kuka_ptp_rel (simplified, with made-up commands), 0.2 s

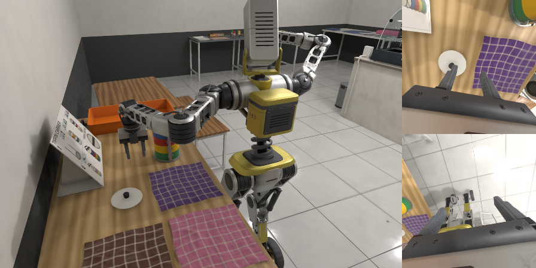R joints 138 51 -108 114 -56 97 -120, 347 -206 372, 0 0 -100, 0 -100 0, 110. L joints 88 143 -91 120 90 -88 -27, 81 546 174, 0 0 -100, -7 -100 0, 52. Torso joints 435. Base. Camera -862 620 760, 82 -32 -48, -37 -93 0

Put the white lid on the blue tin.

R: PTP_REL {A1 0.15, A2 0.00, A3 -0.10, A4 -0.01, A5 0.08, A6 0.00, A7 -0.05}
L: PTP_REL {A1 1.46, A2 0.79, A3 -3.85, A4 -6.72, A5 -1.63, A6 2.37, A7 -8.68}
